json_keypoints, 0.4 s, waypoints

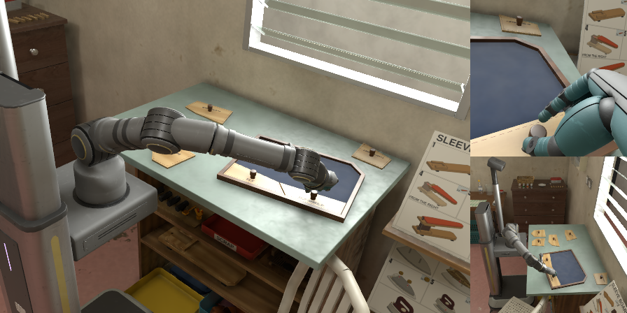R 374 -476 911, 31 40 -86, 81 -59 1, 14, tips 13 19 105, 13 53 106, 6 38 53. Base. Camera -567 -847 1588, 71 48 -52, 60 -80 8
{"arm": {"points": [337.2, -523.9, 1014.5, 360.5, -466.0, 910.6, 387.7, -485.9, 911.1], "thumb": [13.5, 19.2, 104.6], "index": [13.2, 53.3, 106.1], "middle": [5.6, 37.9, 52.8]}, "base": [0.0, 0.0, 0.000]}

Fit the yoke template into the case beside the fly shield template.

{"arm": {"points": [364.1, -443.6, 1059.9, 365.6, -381.4, 954.9, 407.8, -397.4, 955.7], "thumb": [12.4, 14.3, 104.6], "index": [13.4, 64.5, 105.0], "middle": [5.6, 37.5, 60.2]}}
